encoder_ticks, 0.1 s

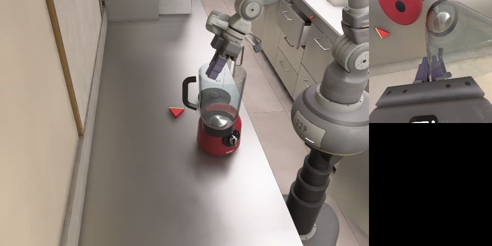R joints 20 11 2 115 10 27 -7, 511 -137 351, 45 -6 -89, 29 95 9, 11. Torso joints 282. Camera 1054 626 918, -39 -67 -64, -87 50 1
2274,2172,2071,3359,2160,2359,1966,11,282

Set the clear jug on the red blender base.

2344,2118,2052,3418,2217,2362,1891,0,282
